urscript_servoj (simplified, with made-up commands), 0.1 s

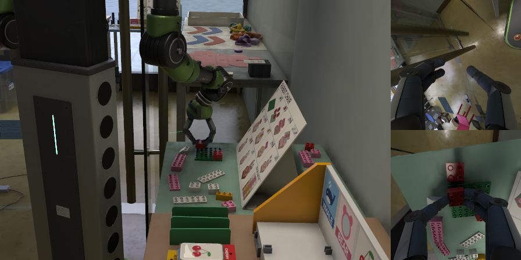R joints 11 -12 81 31 -92 52, 317 -214 801, 1 -3 -100, 36 -93 3, 25, tips 0 -20 144, 12 22 146, -12 22 146. L joints -12 -28 119 0 -99 0, 336 167 953, 52 -11 -85, -83 17 -53, 41, tips 0 29 145, 12 -28 147, -12 -28 147. Torso joints 816. Base. Camera -1048 -775 1436, 85 36 -37, 40 -92 2
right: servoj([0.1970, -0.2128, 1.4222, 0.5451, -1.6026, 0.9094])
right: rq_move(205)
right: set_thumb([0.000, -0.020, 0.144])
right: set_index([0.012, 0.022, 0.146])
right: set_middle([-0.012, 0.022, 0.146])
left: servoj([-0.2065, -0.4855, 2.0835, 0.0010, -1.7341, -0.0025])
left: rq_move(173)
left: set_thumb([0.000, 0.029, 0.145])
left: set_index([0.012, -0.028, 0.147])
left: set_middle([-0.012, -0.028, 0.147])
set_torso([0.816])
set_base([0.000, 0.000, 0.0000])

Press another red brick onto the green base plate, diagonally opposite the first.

right: servoj([0.1906, -0.2140, 1.4218, 0.5426, -1.5935, 0.9112])
right: rq_move(234)
right: set_thumb([0.000, 0.010, 0.128])
right: set_index([0.012, -0.005, 0.134])
right: set_middle([-0.012, -0.005, 0.135])
left: rq_move(172)
left: set_thumb([0.000, 0.029, 0.146])
left: set_index([0.012, -0.029, 0.146])
left: set_middle([-0.012, -0.029, 0.146])
